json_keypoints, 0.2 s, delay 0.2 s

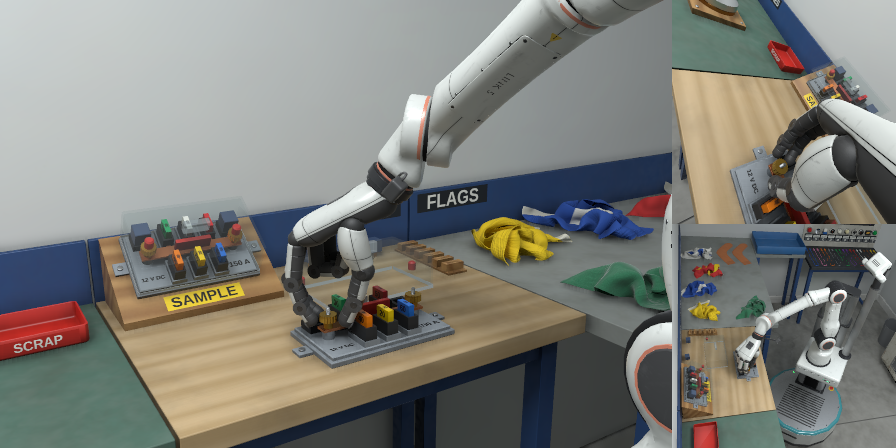R 435 -329 53, 1 0 -100, 97 -23 0, 27, tips 21 42 176, 34 90 178, 9 90 178, -14 57 94, -30 55 84. Base. Camera 310 536 415, 12 -96 -26, -99 -12 -2
{"arm": {"points": [434.6, -329.3, 172.9, 412.4, -323.7, 52.8, 457.9, -334.2, 53.0], "thumb": [20.8, 42.2, 176.1], "index": [34.2, 90.3, 177.7], "middle": [8.8, 90.2, 177.6], "ring": [-13.9, 56.7, 93.7], "little": [-30.3, 55.3, 84.3]}, "base": [0.0, 0.0, 0.000]}

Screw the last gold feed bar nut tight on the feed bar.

{"arm": {"points": [434.0, -328.7, 172.4, 415.4, -323.8, 52.3, 453.7, -332.8, 52.5], "thumb": [20.8, 46.3, 176.1], "index": [33.2, 86.3, 177.7], "middle": [8.8, 86.2, 177.7], "ring": [-14.0, 56.8, 93.6], "little": [-30.2, 55.2, 83.4]}}
